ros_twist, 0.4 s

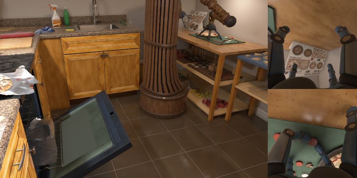R 543 -202 813, 0 0 -100, 87 49 0, 29, tips 0 -24 163, 138 0 164, 0 25 163, -138 0 164. L 687 302 946, 58 10 -81, -68 60 -41, 195, tips 0 110 179, 110 0 179, 0 -110 179, -110 0 179. Base. Camera -1848 -1466 1353, 61 66 -43, 74 -68 0

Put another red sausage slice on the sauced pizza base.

right_twist: {linear: {x: 0.045, y: 0.061, z: 0.121}, angular: {x: 0.00, y: 0.00, z: 0.00}}
right_gripper: {position: 0.025}
right_thumb: {thumb_x: 0.000, thumb_y: 0.000, thumb_z: 0.000}
right_index: {index_x: 0.000, index_y: 0.000, index_z: 0.000}
right_middle: {middle_x: 0.000, middle_y: 0.000, middle_z: 0.000}
right_ring: {ring_x: 0.000, ring_y: 0.000, ring_z: 0.000}
left_twist: {linear: {x: 0.000, y: 0.000, z: 0.000}, angular: {x: 0.00, y: 0.00, z: 0.00}}
left_gripper: {position: 0.195}
left_thumb: {thumb_x: 0.000, thumb_y: 0.000, thumb_z: 0.000}
left_index: {index_x: 0.000, index_y: 0.000, index_z: 0.000}
left_middle: {middle_x: 0.000, middle_y: 0.000, middle_z: 0.000}
left_ring: {ring_x: 0.000, ring_y: 0.000, ring_z: 0.000}
cmd_vel: {linear: {x: 0.000, y: 0.000}, angular: {z: 0.000}}
